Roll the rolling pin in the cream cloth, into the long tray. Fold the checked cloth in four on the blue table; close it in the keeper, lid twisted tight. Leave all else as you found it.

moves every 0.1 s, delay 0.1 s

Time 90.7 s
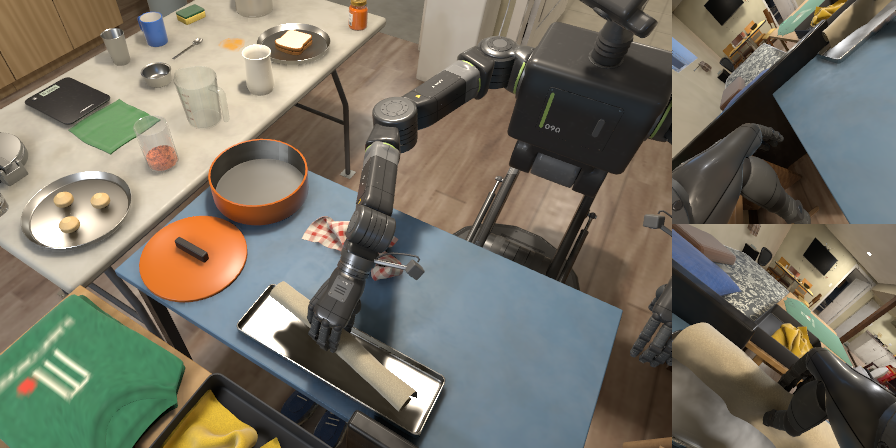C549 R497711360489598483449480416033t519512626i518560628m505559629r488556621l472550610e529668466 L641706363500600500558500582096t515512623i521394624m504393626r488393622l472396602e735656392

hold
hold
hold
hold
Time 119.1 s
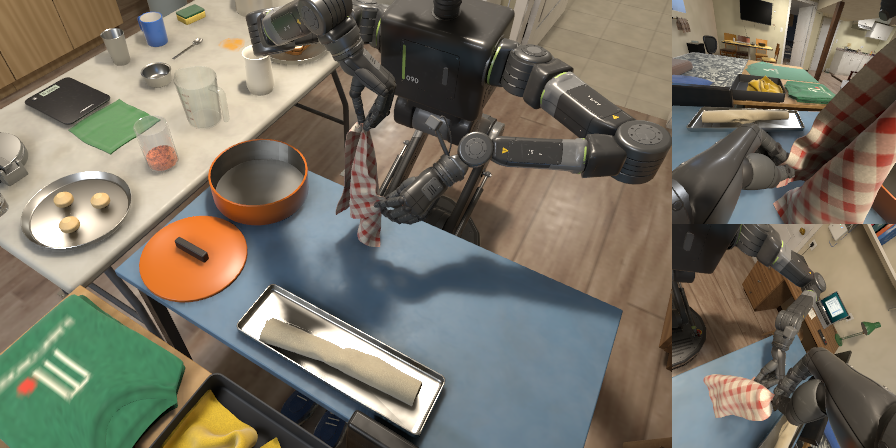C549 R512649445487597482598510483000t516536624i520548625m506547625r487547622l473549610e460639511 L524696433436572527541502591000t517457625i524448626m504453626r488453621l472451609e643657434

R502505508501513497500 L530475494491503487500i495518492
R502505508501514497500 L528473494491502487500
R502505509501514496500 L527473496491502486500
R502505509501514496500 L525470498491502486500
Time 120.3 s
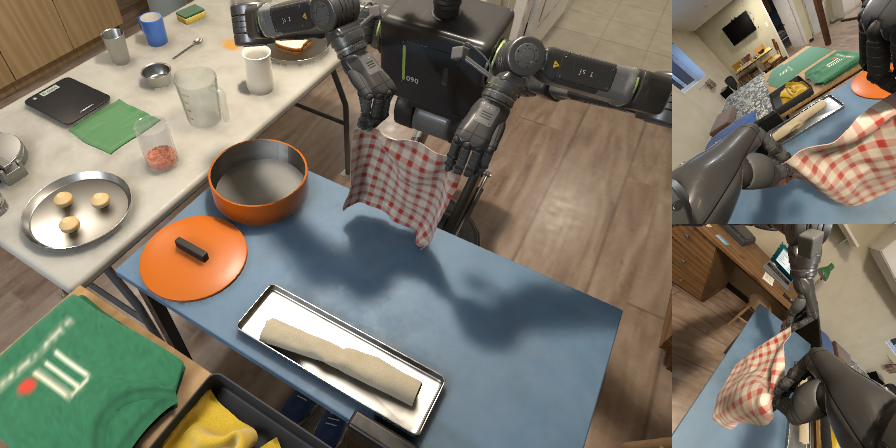C549 R515657455494599491573498432000t515536624i520548625m506547625r487547622l473549610e449641524 L556662428487599496552510585000t517456625i524447626m504454625r488453621l472451609e652635443

L504491502
L500498501500500499500
hold
hold
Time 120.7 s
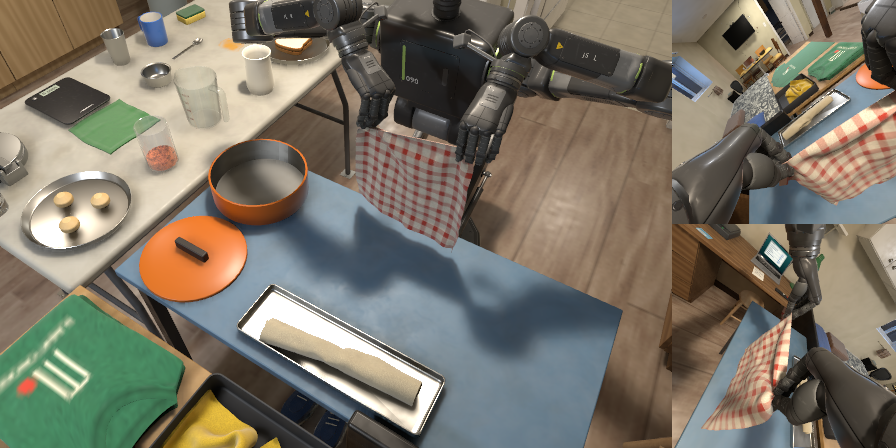C549 R516657456495600491567497426000t515536624i520548625m506547625r487547622l473549610e448640525 L559657429494599492553510584000t517455625i524447626m504454625r488453621l472451609e651632444

hold
hold
R500499502
hold
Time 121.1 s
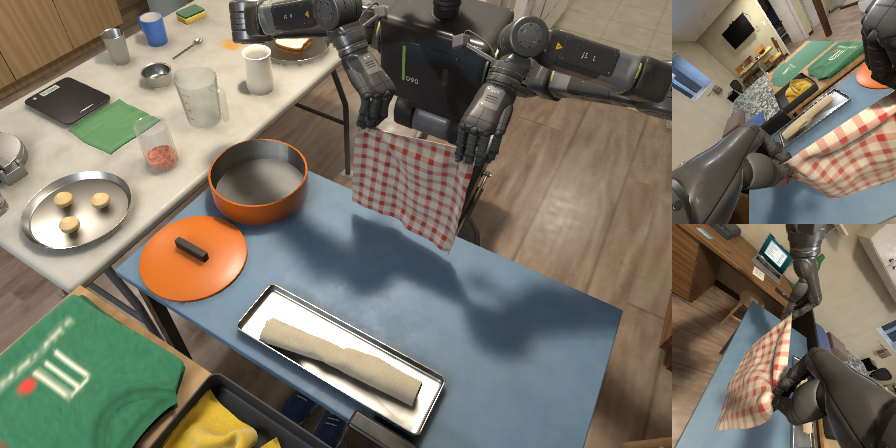C549 R516657456495600492567497426000t515536624i520548625m506547625r487547622l473549610e448640525 L559657429495600492553510584000t517455625i524447626m504454625r488453621l472451609e651632444

hold
hold
hold
hold
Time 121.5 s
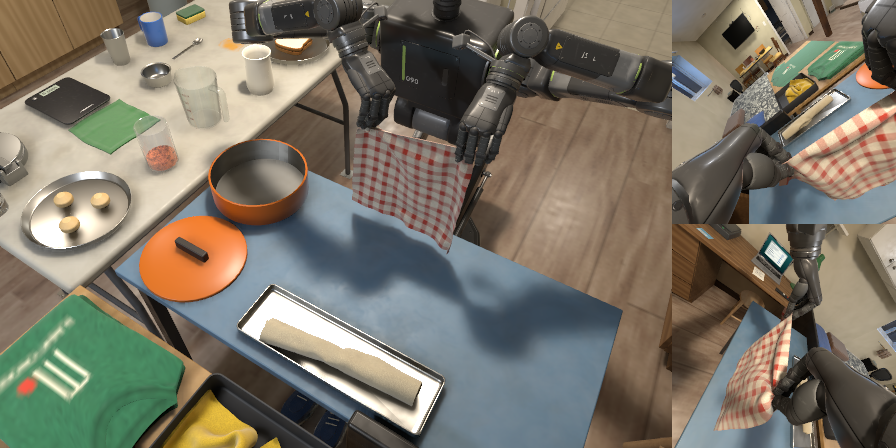C549 R516657456495600492567497426000t515536624i520548625m506547625r487547622l473549610e448640525 L559657429495600492553510584000t517455625i524447626m504454625r488453621l472451609e651632444

hold
hold
hold
hold
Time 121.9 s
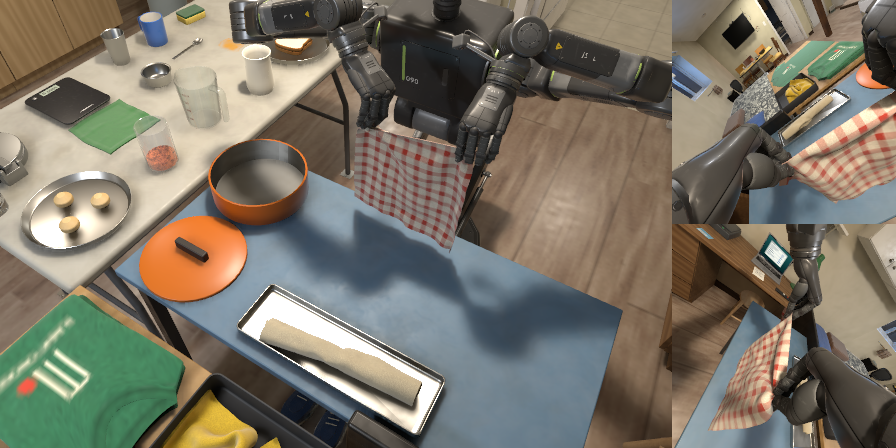C549 R516657456495600492567497426000t515536624i520548625m506547625r487547622l473549610e448640525 L559657429495600492553510584000t517455625i524447626m504454625r488453621l472451609e651632444

hold
hold
hold
hold
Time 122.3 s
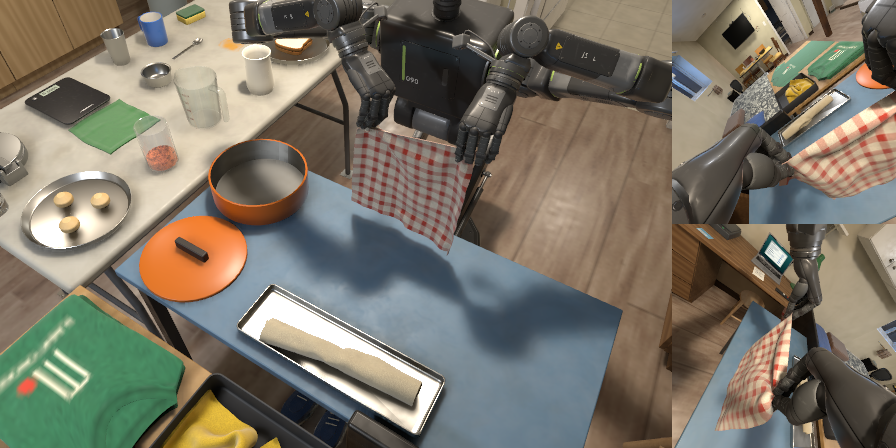C549 R516657456495600492567497426000t515536624i520548625m506547625r487547622l473549610e448640525 L559657429495600492553510584000t517455625i524447626m504454625r488453621l472451609e651632444

hold
hold
hold
hold
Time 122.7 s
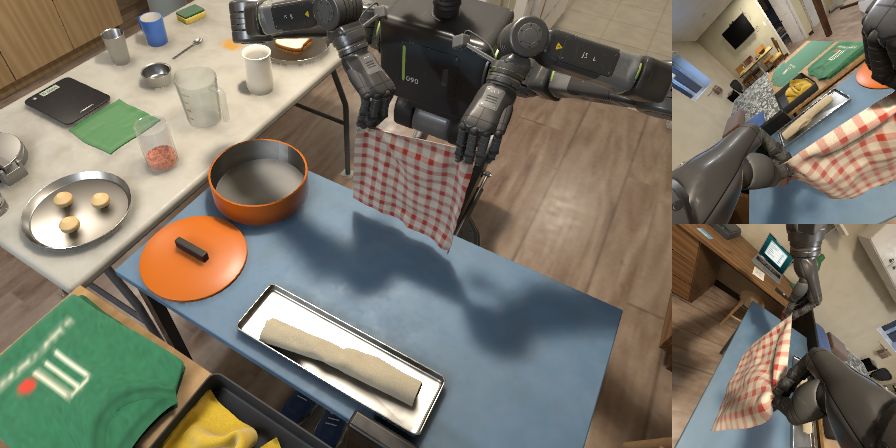C549 R516657456495600492567497426000t515536624i520548625m506547625r487547622l473549610e448640525 L559657429495600492553510584000t517455625i524447626m504454625r488453621l472451609e651632444

hold
hold
hold
hold
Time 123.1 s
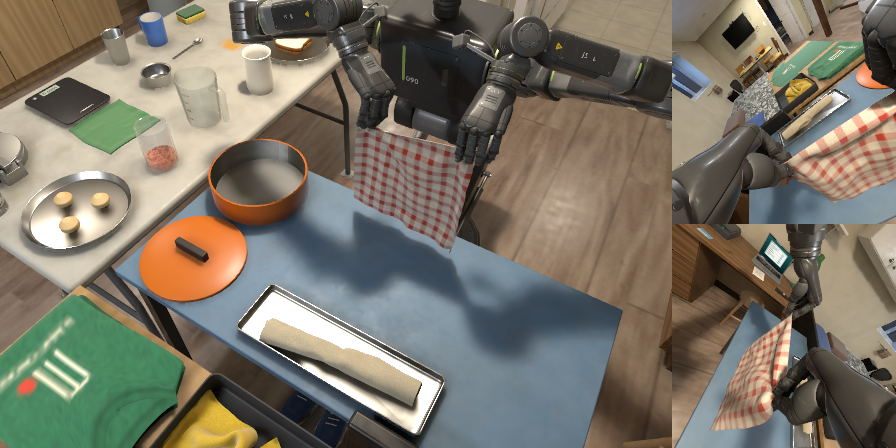C549 R516657456495600492567497426000t515536624i520548625m506547625r487547622l473549610e448640525 L559657429495600492553510584000t517455625i524447626m504454625r488453621l472451609e651632444

hold
hold
hold
hold
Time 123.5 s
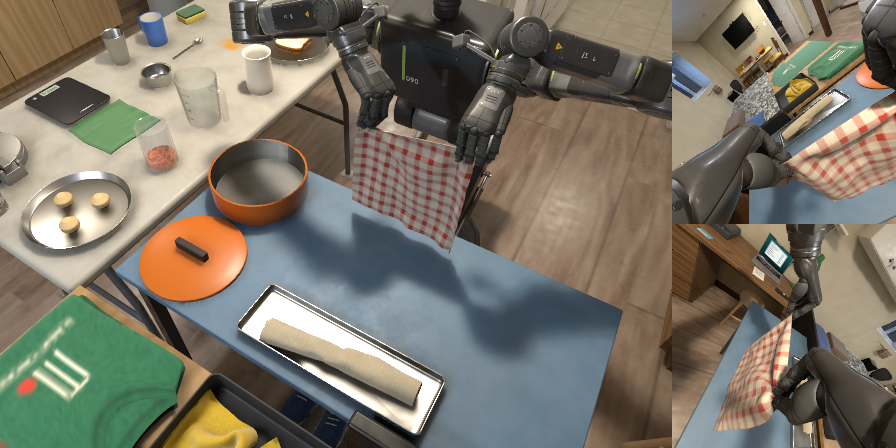C549 R516657456495600492567497426000t515536624i520548625m506547625r487547622l473549610e448640525 L559657429495600492553510584000t517455625i524447626m504454625r488453621l472451609e651632444

hold
hold
hold
hold
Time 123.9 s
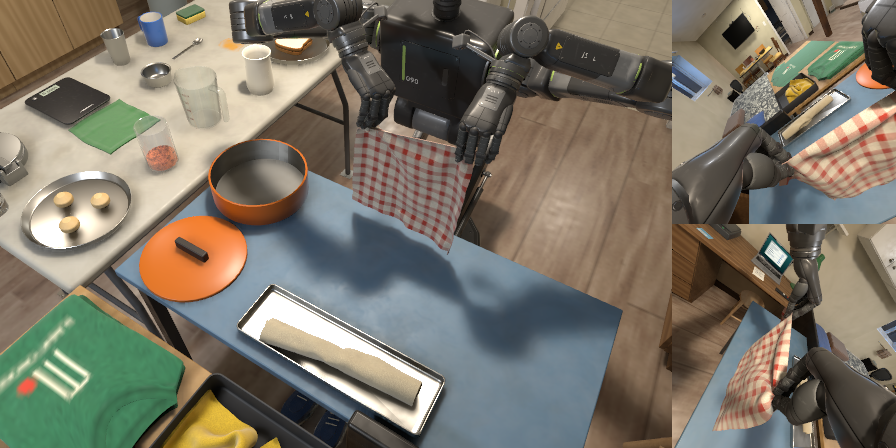C549 R516657456495600492567497426000t515536624i520548625m506547625r487547622l473549610e448640525 L559657429495600492553510584000t517455625i524447626m504454625r488453621l472451609e651632444

hold
hold
hold
R492511491t502521492i499487494m498493497 L493510490t501476490i495517493m501506497
R485523480t502519493i499488495m498494497 L486522479t501478491i495516493m501505497
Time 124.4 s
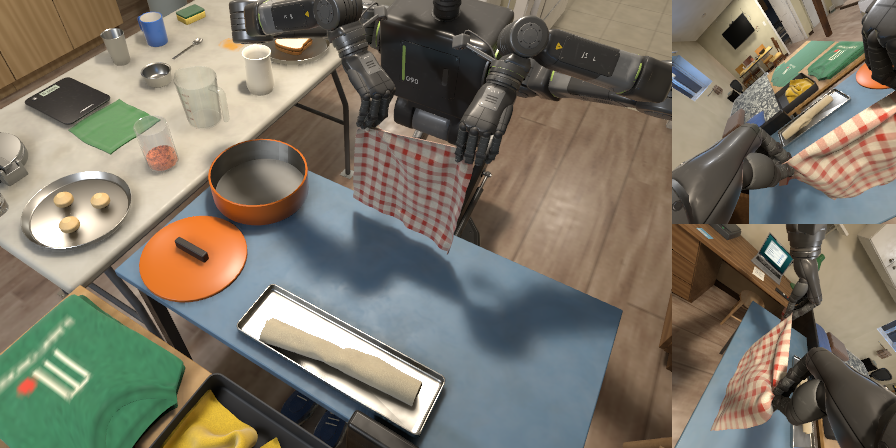C549 R516657456495600492567497426000t515536624i520548625m506547625r487547622l473549610e448640525 L559657429495600492553510584000t517455625i524447626m504454625r488453621l472451609e651632444

R481530473t502517494i499489495 L482530474t500480492i495516494
R482528474i498490495 L482528475t501481492
R484526477t502516495i498491496m501496498 L484525476t502482493i500516494m500505498
R486524479t501515495 L486524478e489506492
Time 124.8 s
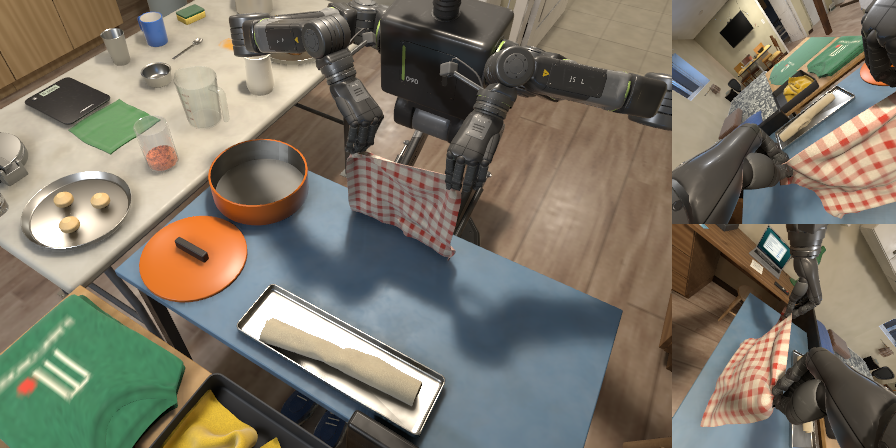C549 R509668446495600492567497426000t515537624i523547625m503546625r487547622l473549610e448647522 L552668419495600492553509584000t515455625i519446627m504453625r488453621l472451609e646635440

R486523479t502514495 L486523479t502483493e490504493
R486523479t502513495 L486523480i497515494
R486522480 L486522481
R486522480 L486522480t501483494m501504498
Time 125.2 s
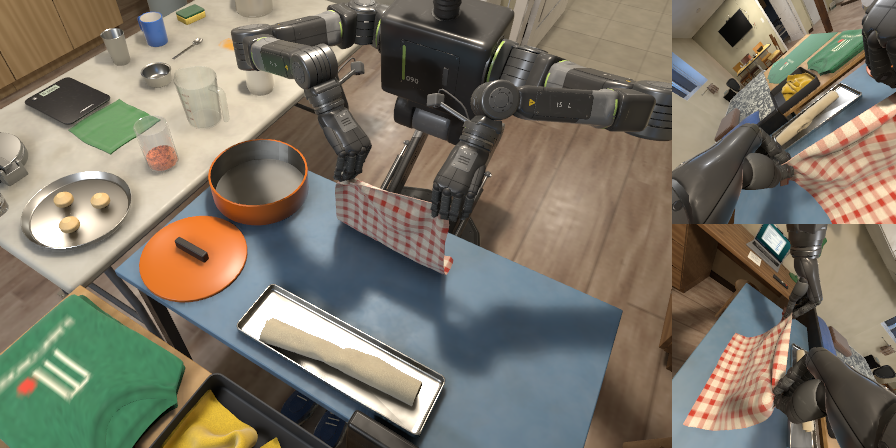C549 R504678437495600492567497426000t514538624i521548625m503546625r487547622l473549610e449654520 L547678410495600492553509584000t516456625i522447627m503454625r488453621l472451609e642637437

R486522480 L486522480
R486523480 L486522480
R486523480e507510491 L486522479
R485522479t502512496i499491496 L486522479
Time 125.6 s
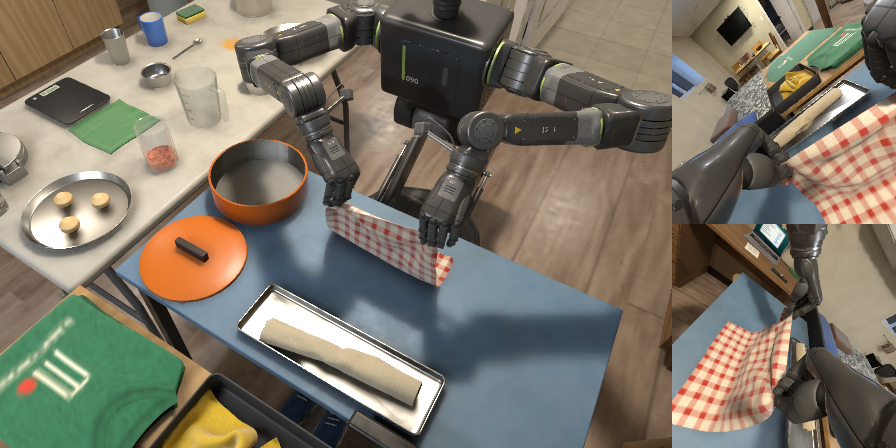C549 R498687428495600492568497426000t514538624i521548625m503546625r487547622l473549610e451659516 L541687401495600492553509584000t515456625i520446627m503454626r488453621l472451609e636641433

R485521478 L485521478
R485521478 L485520478
R485518477 L484518477e480505494
R484516476 L484517476
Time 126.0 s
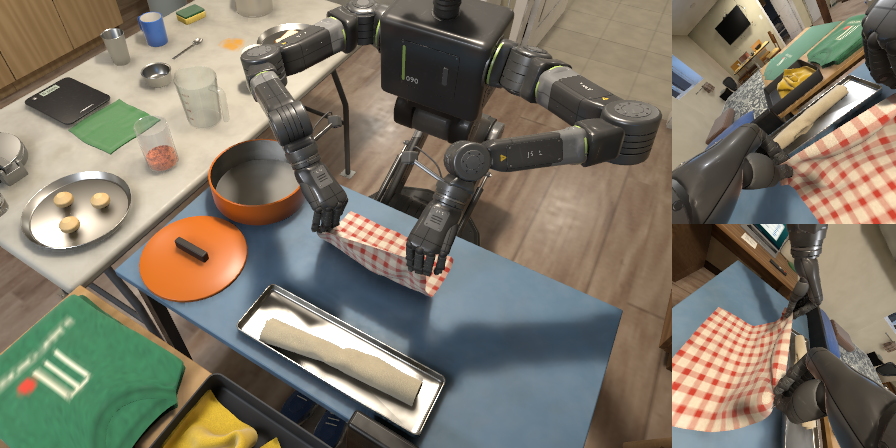C549 R492697418495600492568497426000t514538624i520549625m503546625r487547622l473549610e455663512 L535697391495600492553509584000t515456625i520446627m503454626r488453621l472451609e629645430

R483515475 L483514475
R482514474 L483514474
R482513474 L483513474
R483512476 L484512476
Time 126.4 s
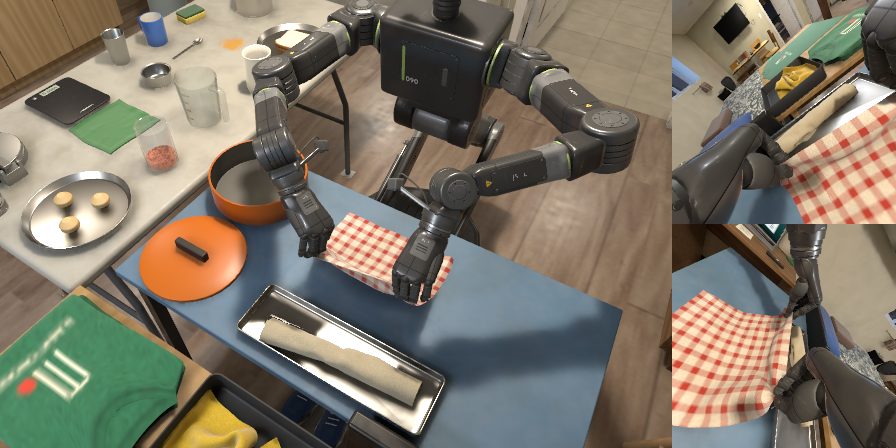C549 R486704408495600492568497426000t514538624i520549625m503546625r487547622l473549610e463666504 L528704381495600492553509584000t515456625i520446627m503454626r488453621l472451609e620647428

R490507486 L489507485
hold
hold
R500498502
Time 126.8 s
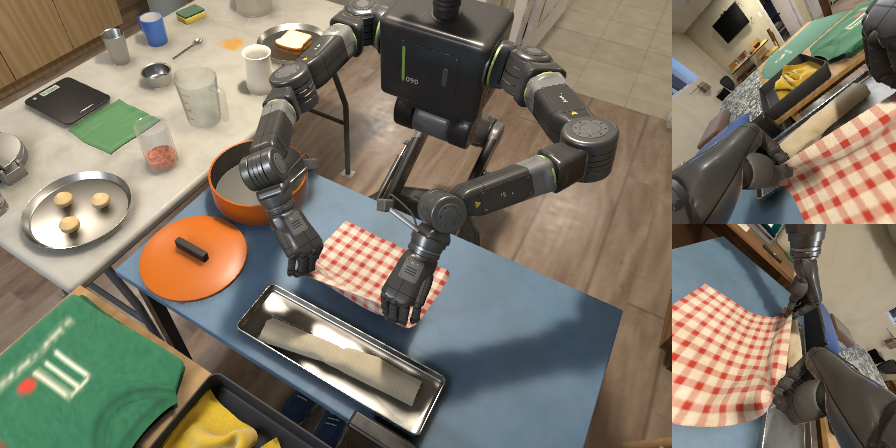C549 R481708400495600492568497426000t514538624i520549625m503546625r487547622l473549610e473665497 L524708373495600492553509584000t515456625i520446627m503454626r488453621l472451609e613650427

hold
hold
hold
hold
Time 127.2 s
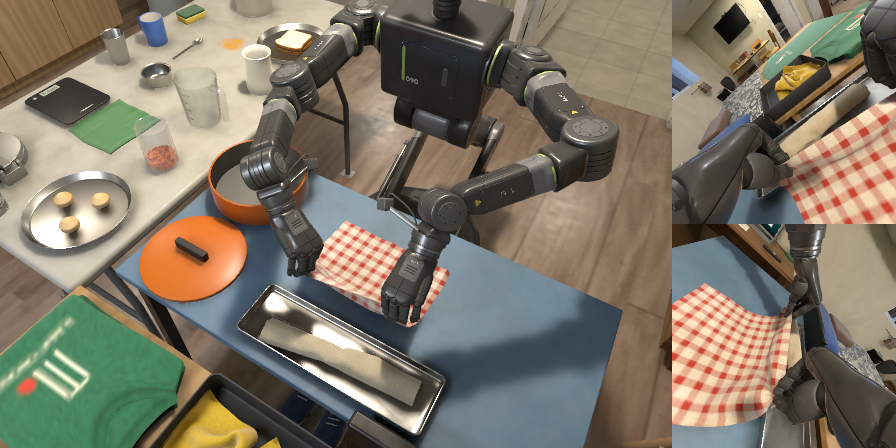C549 R481707400495600492567497426000t514538624i520549625m503546625r487547622l473549610e473665497 L524707374495600492553510584000t515456625i520446627m503454626r488453621l472451609e613650427

R500498503
R500498504
L500498502
hold
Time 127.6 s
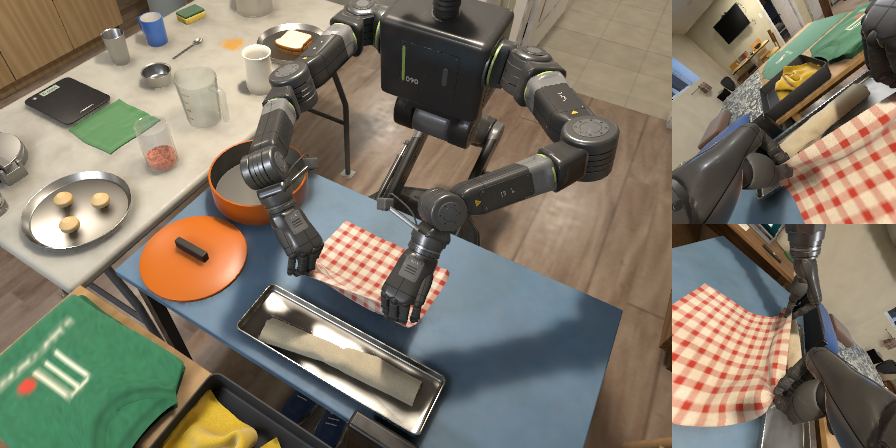C549 R481707401495600491567497426000t514538624i520549625m503546625r487547622l473549610e473665497 L524707374495600492553510584000t515456625i520446627m503454626r488453621l472451609e613650427

hold
L500498501
hold
R505497507 L504497506
R514496517e478503515 L513496515e515495502
R521496525 L520496522e523494503
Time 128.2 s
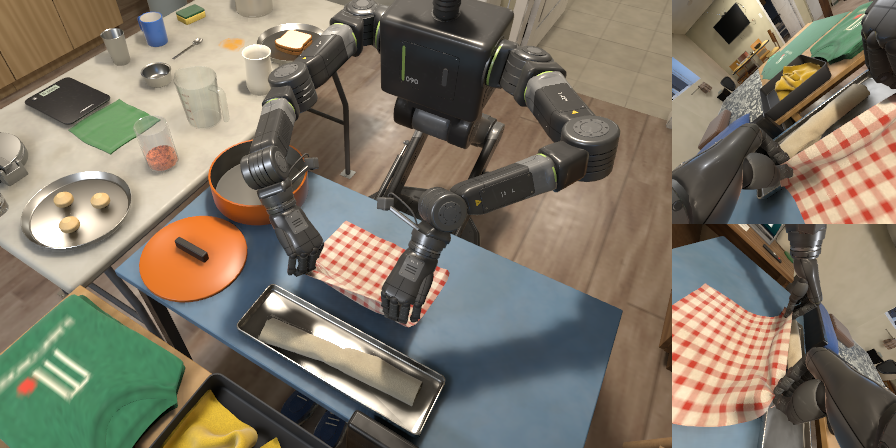C549 R482707401495600492567497426000t514538624i520549625m503546625r487547622l473549610e471666498 L524707374495600492553510584000t515456625i520446627m503454626r488453621l472451609e614650427

R525496529 L523496525e526495504
R525498529 L523498526
R524500529 L522499525
R523503529 L522503526
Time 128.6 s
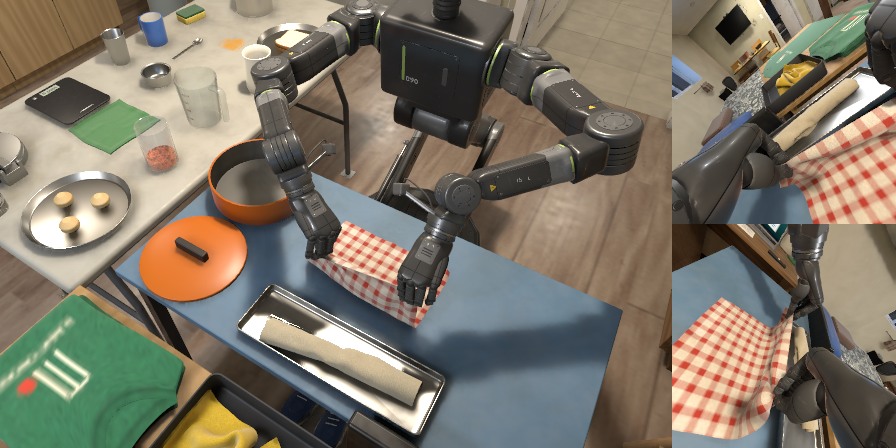C549 R491706412495599491567497426000t514538624i520549625m503546625r487547622l473549610e460667507 L533706383494599491553510584000t515456625i520446627m503454626r488453621l472451609e625648429

R521507528 L521506527
R519511528e488504514 L519510527
R518513527 L518514526
R516515525501500500500 L517517525498500501500
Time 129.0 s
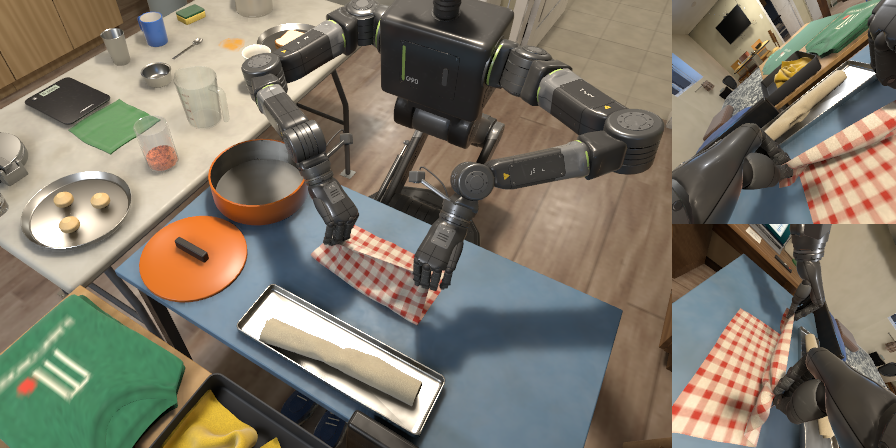C549 R500709423495599491567497426000t514538624i520549625m503546625r487547622l473549610e453669514 L541709394494599491553510584000t515456625i520446627m503454626r488453621l472451609e635650431

R515517523503501499500 L517519525492501504500
R514518521504501498500 L515519523488501507500e523517508
R512519520504501497500 L514519522487501509500e522520509
R511518518504501497500 L512518520487501509500e519521508
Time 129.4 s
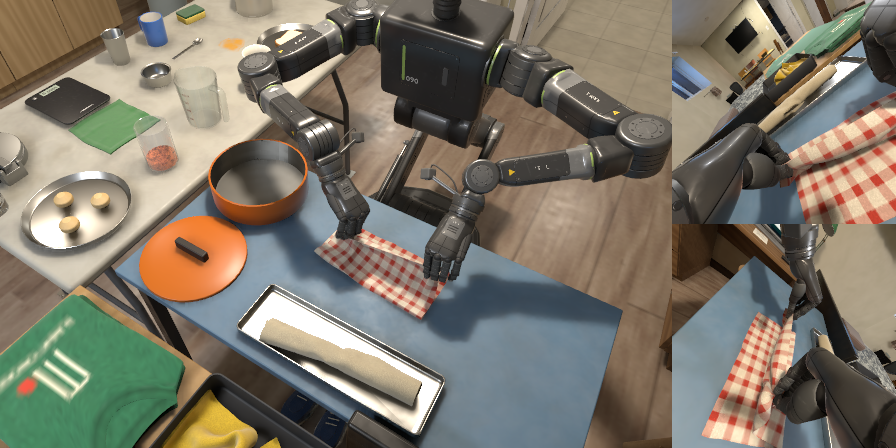C549 R506716432496600494567499425000t514538624i520549625m503547625r487547622l473549610e451672518 L548716403489598482553521582000t515456625i520446627m503454626r488453621l472451609e644656434

R509518516504501497500 L511517519486501509500e517523508
R508517513504501498500 L509515516488501508500e512518506
R506515511 L507513513e507512504
R506515510 L506511510
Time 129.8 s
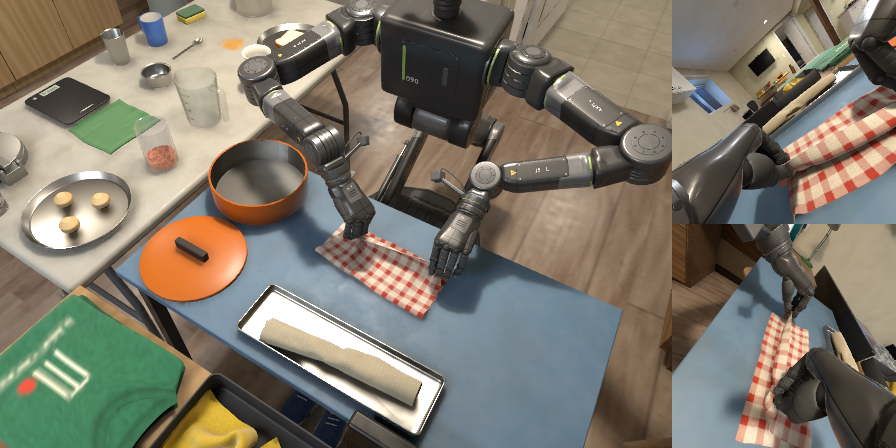C549 R510724438499600500565500424000t514538624i520549625m503547625r487547622l473549610e450676520 L552723410477591465550542576000t515456625i520446627m503454626r488453621l472451609e651664437

R504513508 L504509507
R502511506t502510496i500492497m501498498r500501500l499502500 L503506505t502486494i500513495m501502498r500499500l500499500
R499506505t502501499i501503500m500508500r500509501l498509501 L501503503t501498498i501503498m500493499r499491501l499493501
R497504504t501489501i500516502m500516501r500519501l499520501 Lt500513499i501491499m500483500r500486501l499482501
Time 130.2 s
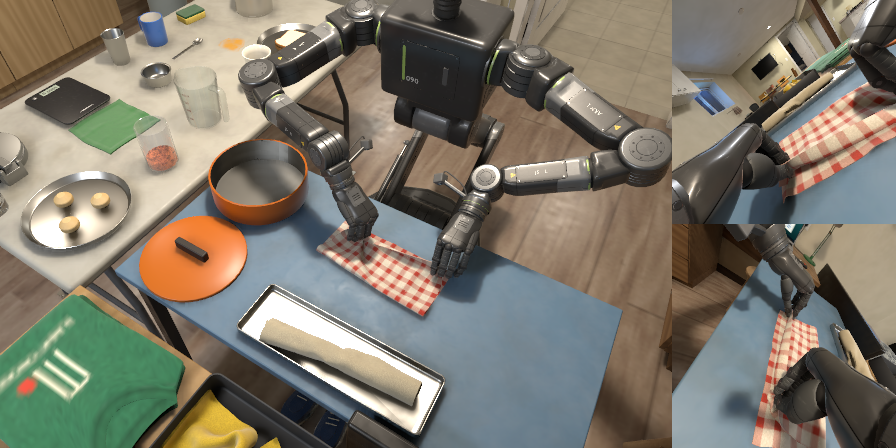C549 R512729441500600500565500424000t514538624i521549625m504547625r487547622l472549609e450679521 L554728412476590464550543575000t515456625i520446627m503454625r488453621l472450609e652667438

R496503503t500484501i499517500m500518500r499523501l501521500 Lt499519500i500488499m500480501r500484500l500481500
R497500502t499483501i499520499m501517499r500514499 Lt500519500i499486499m501484500r501491499
R497500503i499518498m501516499r501507499l501507499 Lt500509500i500492500m501493500r500492500l501494499
R497500503t500496500i500515499m501513500r501502499 Li500497500r500495500
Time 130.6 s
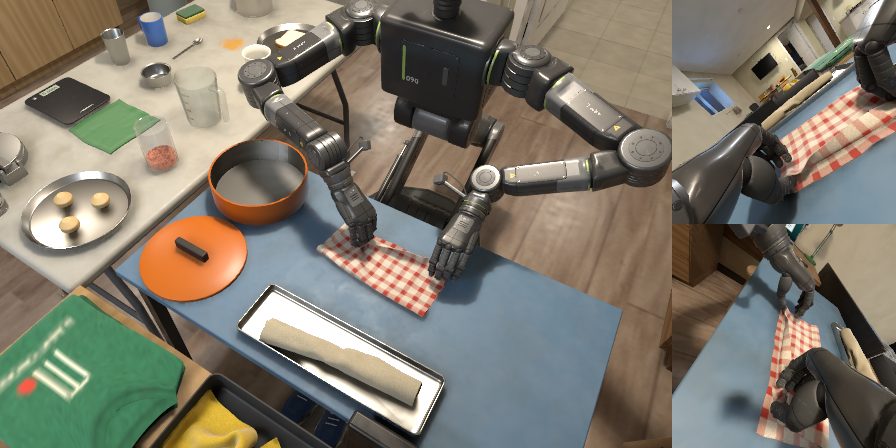C549 R511730442500600501565501424025t515525624i521564625m504566625r487570623l472571610e449680522 L554728413476590464550543575023t515472624i521435625m503434625r488436621l472431610e651667438

R497499503t500501500
R497499503t500504500i500508500m500506500
R497499503t501509499i500498501m499499501
R497499503t501513498i500492501m499496501
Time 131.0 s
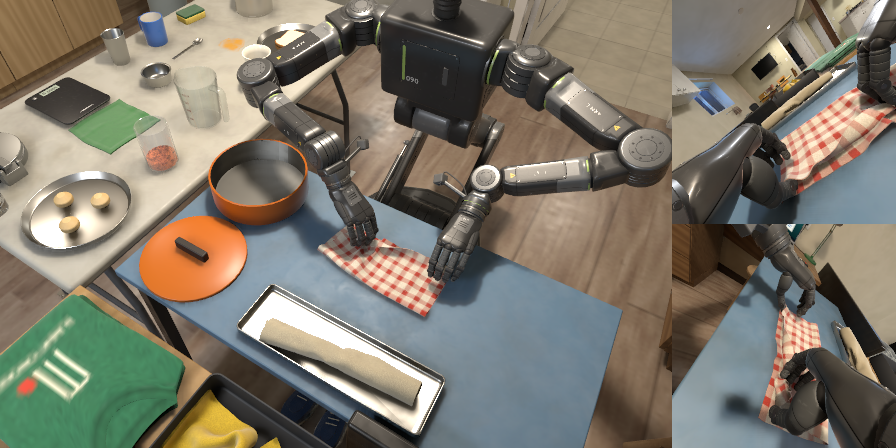C549 R510730443499600500565501424041t515522624i521580624m505578624r488572622l472574610e448680523 L554728413476590464550543575028t515474624i521431625m504431625r488431621l472429609e651667438

R497499503t501514497i500490500m500494500
R498495503l500499500 L502494503t500501500
R499486502i500495500m500496500r500498500l500497500 L505485507
R501478499t500499500i500499500m500498500r500497500 L509477509
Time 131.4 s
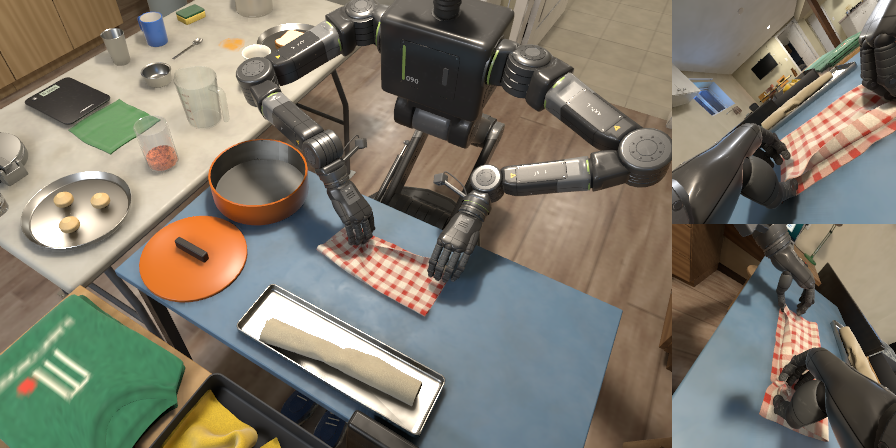C549 R509730444500600501565501424020t516537622i521571624m504573624r488572622l472574610e448679524 L554728413476590464550543575028t515475624i521431625m504431625r488431621l472429609e652667438

R502476497t499496501r500497500l500497500 L511475507
R504480494500499500500t499495502i500501500l500499500e503488491 L514478501502502501500t500505500i500495500m500495500r500494500l500495500
R506484491500496500500t499491503i500503501m500502501r500503500l500503500 L516481494508506503500t500511500i500489500m500489500r500489500l501491500
R509487488500494499500t500485502i500506501m500505501r500507500l500507500 L520483488512509505500t500515500i500485500m500485500r500486500l500485500
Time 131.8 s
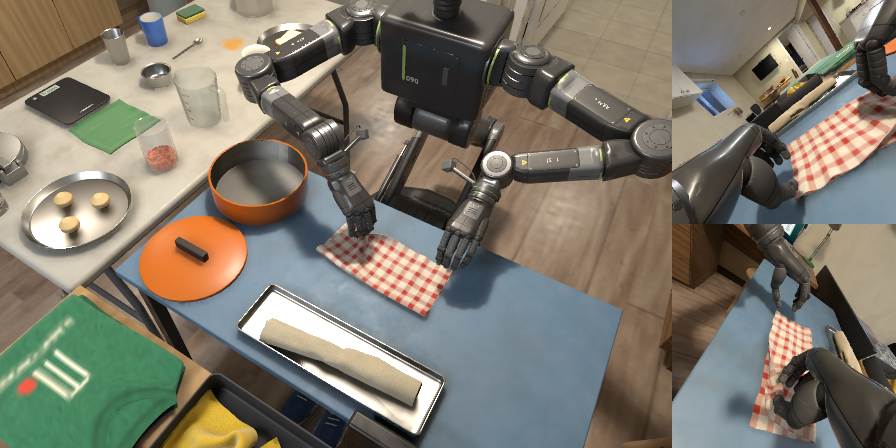C549 R510721442499600500566501425021t515535622i521570624m504571625r488569622l473571610e448675522 L559719415476590465550543575031t515476624i521430625m504430625r488430622l472428609e659664443

R510488485499494499500t500485501i500506501m500505501r500508500l500508500 L522484483514511506500t500517500i500483500m500483500r500484500l501487500
R511491484499494500500 L522486481513510506500t500518500i500483500m500483500r500483500l500484497
R510493486500495500500t500495500 L518487481512509506500t500518500i500483500m500483500r500483500l500486495
R508495487500495500500 L516490483511507505500t500516499i500485499m500484500r500485500
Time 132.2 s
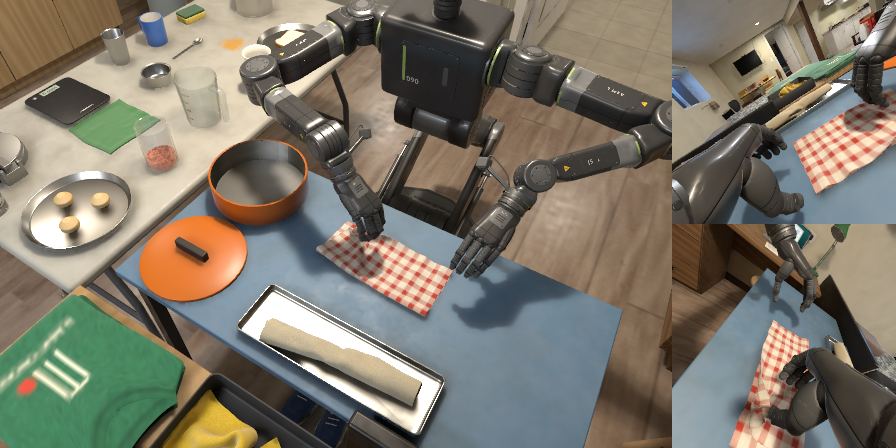C549 R514717436500600500572500430042t515519624i521576626m504576626r488577622l473579610e452674516 L567713409466593485558533575072t515496624i521409626m504409626r488409622l473408608e672662456

R507495488500495500500 L516490484510507504500r500490500l500492496
R508495488499496500500 L516491485509507504500l499494497
R508494489499496500500 L516491485509507504500
R509494488500496500500 L517491484510508504500
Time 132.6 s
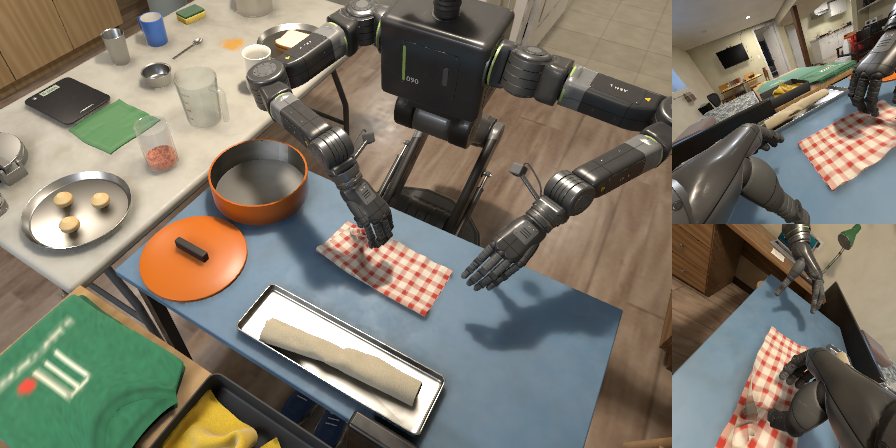C549 R517715431500600500576500435044t515517624i521577626m504576626r488577622l473579610e457673510 L573710403459591502563526573096t515512623i521396625m504394626r487394622l472397603e675662459

R510493485500495500500 L519490482512509505500
R511493483499494500500 L520489479513510506500
R512493482499493500500 L521488478514510507500
R510494486500495500500 L517488482511509506500
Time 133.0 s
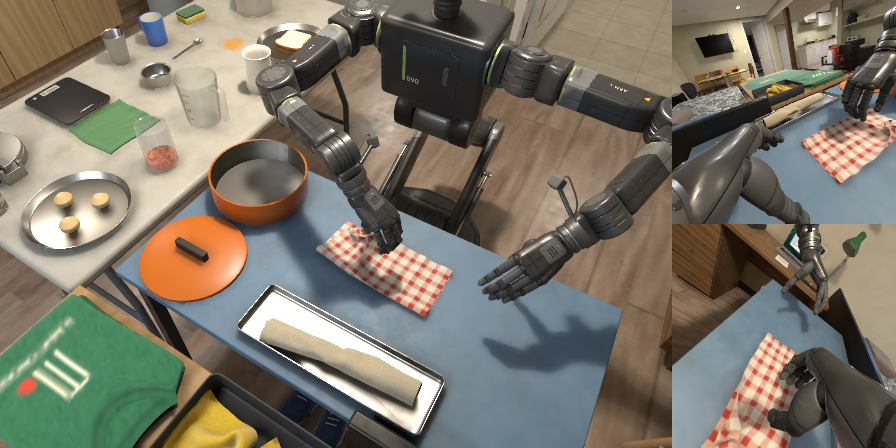C549 R522713424500600500581500441044t515517624i521577626m504576626r488577622l473579610e464672504 L581707395455586522570519569096t515512623i521396625m504394626r487394622l472395602e673662457

R506496493500497500500 L509492491506505503500
L502496499502502501500
hold
hold
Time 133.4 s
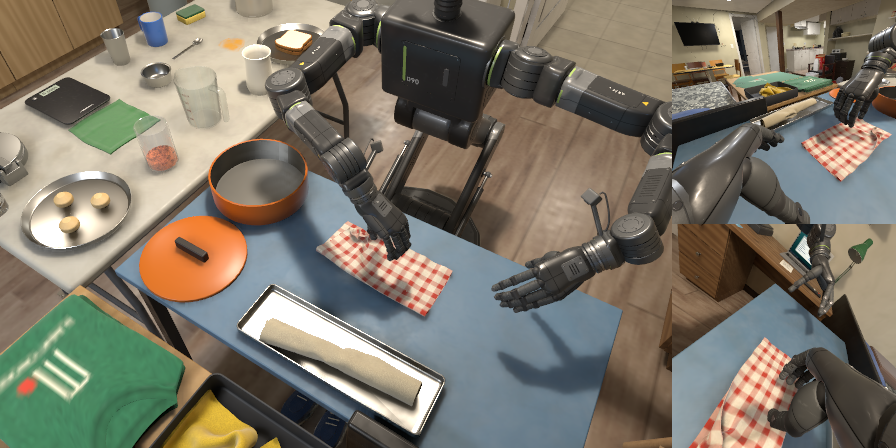C549 R524712420500600500584500445044t515517624i521577626m504576626r488577622l473579610e469672501 L586704390452581534574517565096t515512623i521396625m504394626r487394622l472395602e670661453

hold
hold
R500499500 L500500501
R499499500 L500500501
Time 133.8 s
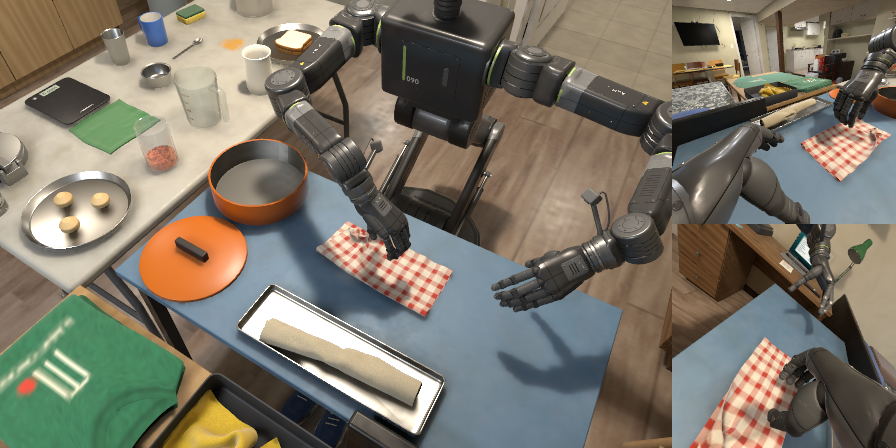C549 R524712420500600500584500445044t515517624i521577626m504576626r488577622l473579610e469672501 L586704391452581534574517565096t515512623i521396625m504394626r487394622l472395602e670661453

R499499500
hold
hold
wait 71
R489507510t500502500i500497500m500498500r500498500e490502508
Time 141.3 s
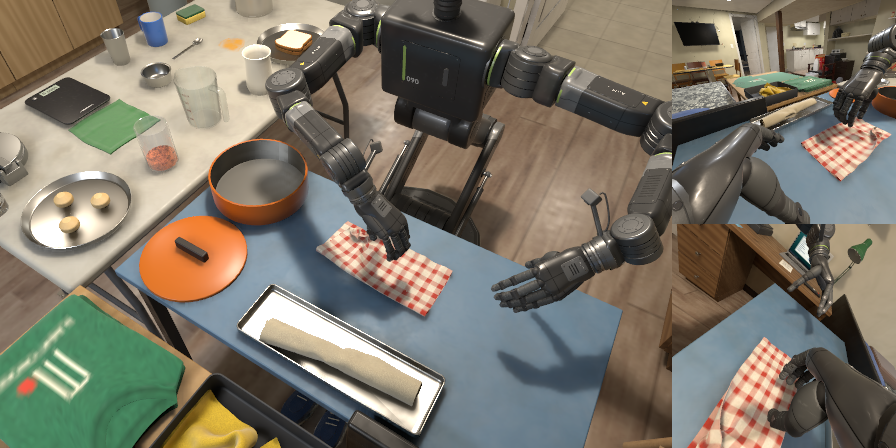C549 R524712420500600500584500445044t515517624i521577626m504576626r488577622l473579610e469672500 L586704390452581534574517565096t515512623i521396625m504394626r487394622l472395602e670661453

R479514518t500508500i500492500m500492500r500493500l500495500e480507517
R472518523t500502500i500497500m500498500r500493500l500492500e476511522
R474517522t500507499i500497499m500498499r500493500l500491500e478512521
R477517520t500501500i500496500m500497500r500498500l500501500e482511519 Le499497499
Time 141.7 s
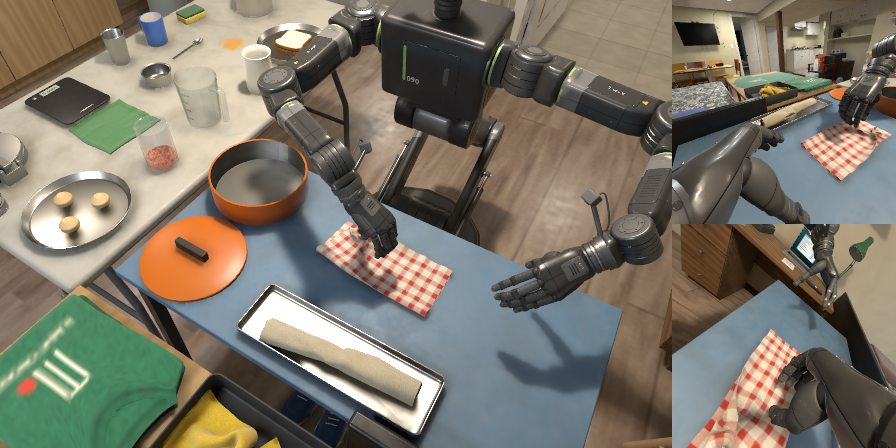C549 R517717425500600500583500445034t515522624i521571626m504571626r488571622l473575610e462674506 L586704391452581534574517565096t515512623i521396625m504394626r487394622l472395602e670661453

R481517517t500504500i500495500m500495500r500496500l500498500
R486515514t500503500i500495500m500495500l500496500
R490515511t500504500m500496500l500496500
R494514508i500497499m500499499l500498500
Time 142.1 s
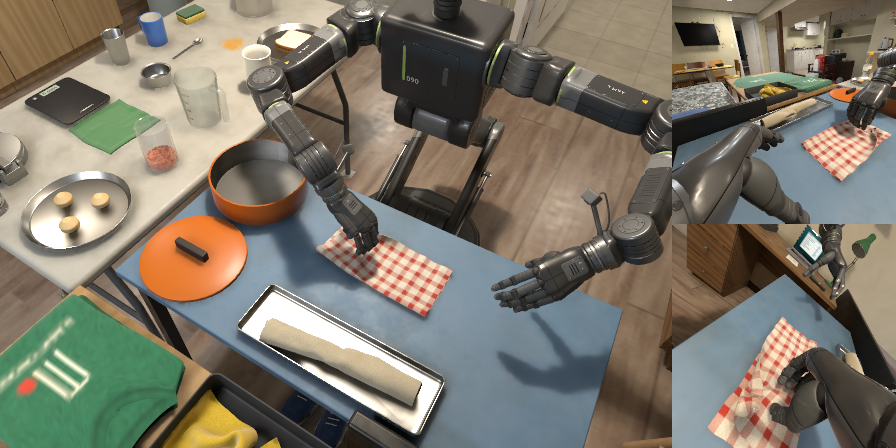C549 R509724432500600500584500445026t515525624i521566625m504567625r488567622l473570610e456679513 L586704390452581534574517565096t515512623i521396625m504394626r487394622l472395602e670660453

R497512506t500508498i500495499m500497499
R501507511t499500500i501500500m500499500r500498500l500498500
R503502516t500504499i500499500m500498500r500494500l500494500
R504499520t500497501i500503501m500501501r500501500l500500499
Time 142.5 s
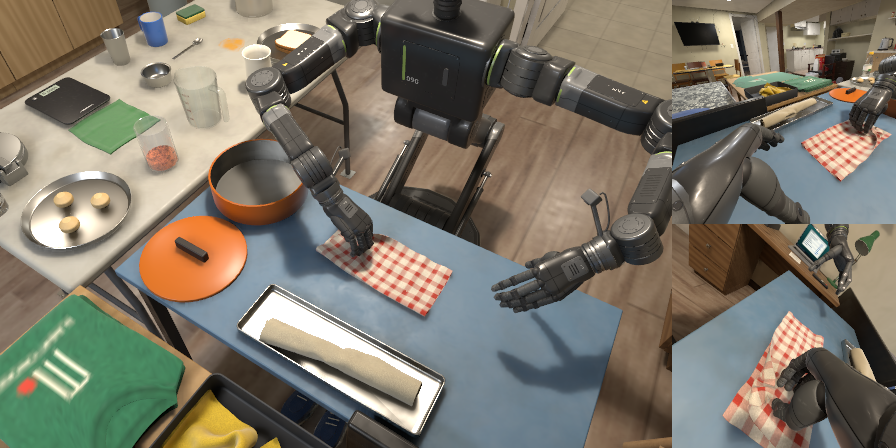C549 R508729435500600500584500445017t515531623i521562625m504564625r488565622l473568610e454682516 L586704390452581534574517565096t515512623i521396625m504394626r487394622l472395602e670660453

R504499520
R505499520m500501500l500503500
R505499519r500501500e492497511
R504499519
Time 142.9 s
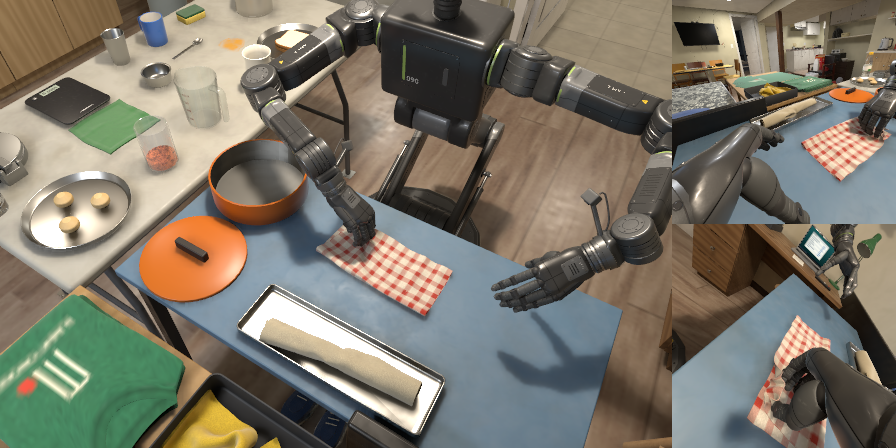C549 R510729442500600500584500445021t515529624i521565626m504565625r488566622l473568609e450682521 L586704391452581534574517565096t515512623i521396625m504394626r487394622l472395602e670660453

R504499520
R504499520
R504497519t500497500i500503500m500503500r500502500l500503500
R503491513t500492500i500508500m500509500r500508500l500508500
